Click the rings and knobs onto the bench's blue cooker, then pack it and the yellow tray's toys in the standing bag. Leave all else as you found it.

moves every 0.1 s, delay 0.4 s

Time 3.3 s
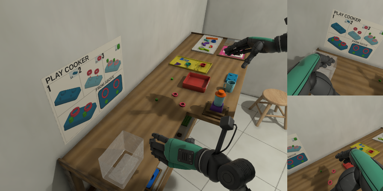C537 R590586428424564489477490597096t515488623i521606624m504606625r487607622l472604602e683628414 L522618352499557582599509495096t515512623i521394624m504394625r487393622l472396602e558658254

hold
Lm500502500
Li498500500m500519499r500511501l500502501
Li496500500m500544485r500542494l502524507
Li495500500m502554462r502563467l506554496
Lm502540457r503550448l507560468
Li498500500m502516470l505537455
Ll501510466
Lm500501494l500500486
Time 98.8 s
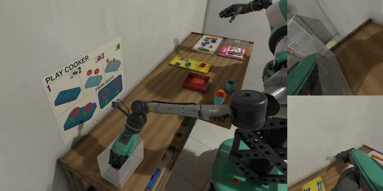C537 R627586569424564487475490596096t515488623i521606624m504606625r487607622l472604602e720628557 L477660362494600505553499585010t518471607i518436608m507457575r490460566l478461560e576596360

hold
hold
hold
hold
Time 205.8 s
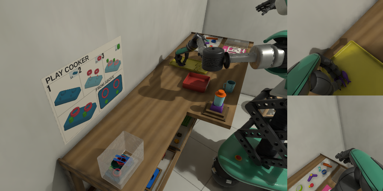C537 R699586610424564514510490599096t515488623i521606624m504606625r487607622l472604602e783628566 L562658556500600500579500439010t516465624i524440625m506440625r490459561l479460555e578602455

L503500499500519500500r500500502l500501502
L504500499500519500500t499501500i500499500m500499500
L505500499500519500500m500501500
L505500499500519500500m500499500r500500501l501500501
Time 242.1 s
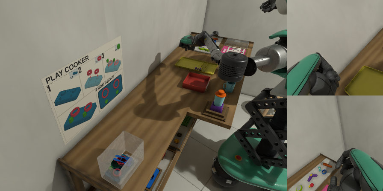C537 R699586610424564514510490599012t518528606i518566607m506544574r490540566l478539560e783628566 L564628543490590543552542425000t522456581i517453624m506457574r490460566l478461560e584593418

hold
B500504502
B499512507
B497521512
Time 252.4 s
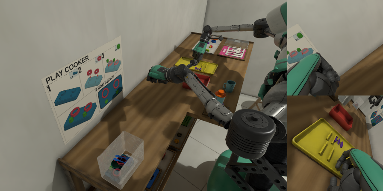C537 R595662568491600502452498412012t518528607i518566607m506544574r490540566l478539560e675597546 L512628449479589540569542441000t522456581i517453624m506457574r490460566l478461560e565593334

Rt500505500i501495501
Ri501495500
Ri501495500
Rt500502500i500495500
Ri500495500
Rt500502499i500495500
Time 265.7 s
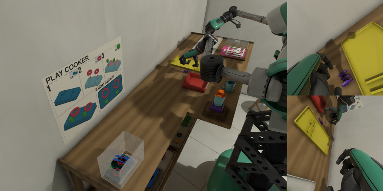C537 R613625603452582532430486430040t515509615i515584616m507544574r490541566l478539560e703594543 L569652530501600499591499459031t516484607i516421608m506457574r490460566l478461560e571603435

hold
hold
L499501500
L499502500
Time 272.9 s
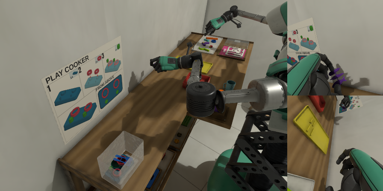C537 R614625604452581532430486430040t515509615i515584616m507544574r490541566l478539560e703593543 L513628480448573545585548521022t517479607i517429607m506456564r490458557l478458552e547602379

L478500452499488500500e507498474
L479500451499488500500e508498474
L481501450498488500500e509498474
L483501450498489501500e510498475
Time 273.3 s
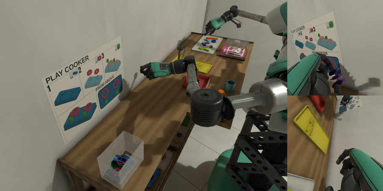C537 R614625604451581532430486430040t515509615i515584616m507544574r490541566l478539560e703593543 L500627460441573535580549534022t517479607i517429607m506456564r490458557l478458552e549601366

L486500450499489501500e512497474
L488500449499489500500e513497475
L489499448498489496500e513495478
L490499449498488492500
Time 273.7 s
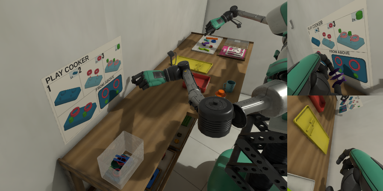C537 R614625604452581532430486430040t515509615i515584616m507544574r490541566l478539560e703594543 L491628438436573523573549547022t517479607i517429607m506456564r490458557l478458552e552600355

L490497450498488485500
L491497449499488479500
L492497448499488477500
L493497447499488476500
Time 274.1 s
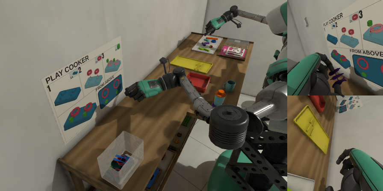C537 R614625604452581532430486430040t515509615i515584616m507544574r490541566l478539560e703594543 L485628416435575511566549557022t517479607i517429607m506456564r490458557l478458552e557598344

L494496447499488476500
L495497447499488476500e500491499
L495498449499488476500
L494498453499489478500
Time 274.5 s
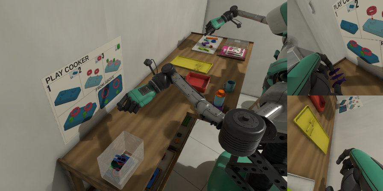C537 R614625604452581532430486430040t515509615i515584616m507544574r490541566l478539560e703593543 L481628390460592498565529570022t517479607i517429607m506456564r490458557l478458552e563595336

L496501463498491482500
L498503473498494488500
L499507483499497495500
L499510490
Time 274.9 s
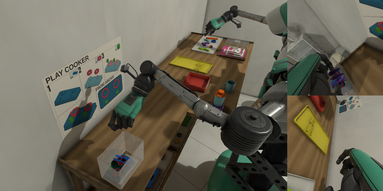C537 R614625604452581532430486430040t515509615i515584616m507544574r490541566l478539560e704594543 L480627368496600494559507581022t517479607i517429607m506456564r490458557l478458552e562592337

L500507495
hold
hold
L501500500497500496500
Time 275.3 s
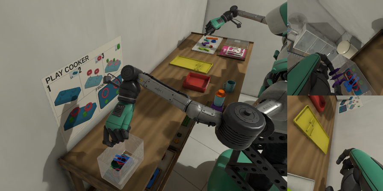C537 R614625604452581532430486430040t515509615i515584616m507544574r490541566l478539560e703594543 L479629357512599493553500585022t517479607i517429607m506456564r490458557l478459552e561593338

L502500499495500492500
L503500499494500490500
L503499498494499490500
L503499498494499490500
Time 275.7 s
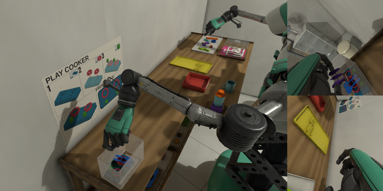C537 R614625604452581532430486430040t515509615i515584616m507544574r490541566l478539560e703594543 L479630356512599492553500585022t517479607i517429607m506456564r490458557l478458552e560593339

L503500498494500491500
L504500498494500491500
L504500498494500490500
L503501499494500490500e494494514
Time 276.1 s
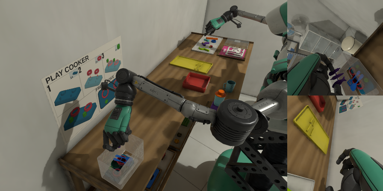C537 R614625604452581532430486430040t515509615i515584616m507544574r490541566l478539560e703594543 L481630355524596485553500585022t517479607i517429607m506456564r490458557l478459552e557592343

L503502499494500491500e495490513
L502504499497500495500
L501510499499500498500
L500518499
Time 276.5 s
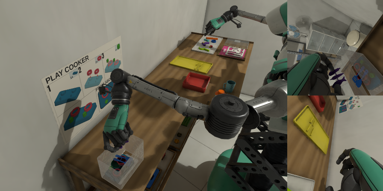C537 R614625604452581532430486430040t515509615i515584616m507544574r490541566l478539560e703594543 L483630354538590477553500585022t517479607i517429607m506456564r490458557l478458552e554592349

L500523500
L501525500
L501523500
L500519500
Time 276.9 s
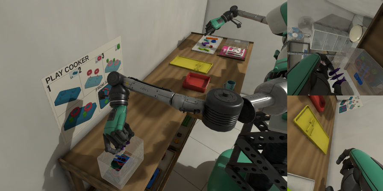C537 R614625604452581532430486430040t515509615i515584616m507544574r490541566l478539560e703593543 L484632354545585472552500585022t517479607i517429607m506456564r490458557l478458552e553590353

L500515500
L500510500
L500506499
L500503500
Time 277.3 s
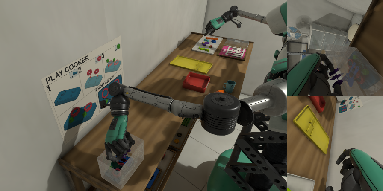C537 R614625604452581532430486430040t515509615i515584616m507544574r490541566l478539560e703594543 L484642353545584472552500585022t517479607i517429607m506456564r490458557l478458552e553594353

hold
hold
hold
Lt499498499i500502499
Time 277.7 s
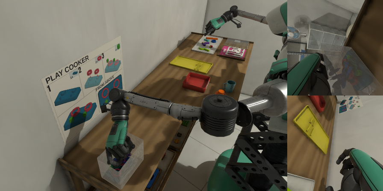C537 R614625604452581532430486430040t515509615i515584616m507544574r490541566l478539560e703593543 L484648353545585472553500585022t517479607i517429607m506456564r490458557l478458552e552596353

Lt500499500i500501500
Lt500501500i500499500
Lt500502500i500498500
Lt499503500i500498500
Lt499504500i499496500m500500501r500500501l500500501
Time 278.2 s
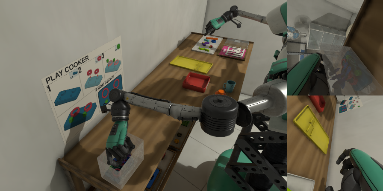C537 R614625604452581532430486430040t515509615i515584616m507544574r490541566l478539560e703593543 L484648354545585472553500585022t517479607i517428607m506456564r490458557l478458552e552596353

Lt500502500m500501505r500500503
Lm500501507r500500504l501503503
Lm500501507r500502506l500501503
hold
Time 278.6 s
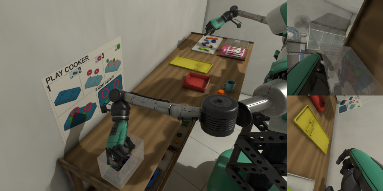C537 R614625604452581532430486430040t515509615i515584616m507544574r490541566l478539560e703593543 L484648354545585472553500585027t516482607i517425608m506455564r490458557l478458552e552596353

L500498500m500500503r500502503l500500502
L500495500t499500500r500500502
L500489500l501500502
L500483499r500500501
